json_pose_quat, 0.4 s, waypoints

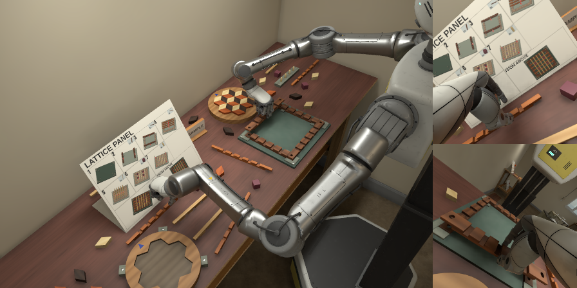R 598 -27 860, -6 0 -100, -100 0 6, 10, tips 16 32 133, 17 69 135, 7 48 68, -11 47 60. L 622 572 857, 5 0 -100, -100 -1 -5, 15, tips 15 -29 134, 16 -72 136, 7 -47 81, -11 -44 72. Base. Camera -44 1077 1966, 45 -54 -71, -78 -62 -2
{"right": {"position": [0.598, -0.027, 0.860], "rotation": [0.023, 0.709, -0.705, -0.020], "gripper": 0.010, "thumb": [0.016, 0.032, 0.133], "index": [0.017, 0.069, 0.135], "middle": [0.007, 0.048, 0.068], "ring": [-0.011, 0.047, 0.060]}, "left": {"position": [0.622, 0.572, 0.857], "rotation": [0.019, -0.709, 0.705, -0.018], "gripper": 0.015, "thumb": [0.015, -0.029, 0.134], "index": [0.016, -0.072, 0.136], "middle": [0.007, -0.047, 0.081], "ring": [-0.011, -0.044, 0.072]}, "base": [0.000, 0.000, 0.000]}

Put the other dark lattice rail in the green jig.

{"right": {"position": [0.599, -0.028, 0.854], "rotation": [0.020, 0.709, -0.705, -0.018], "gripper": 0.000, "thumb": [0.020, 0.074, 0.112], "index": [0.026, 0.025, 0.111], "ring": [-0.011, 0.046, 0.060]}, "left": {"position": [0.622, 0.571, 0.858], "index": [0.016, -0.073, 0.135], "middle": [0.007, -0.047, 0.080]}, "base": [0.000, 0.000, 0.001]}
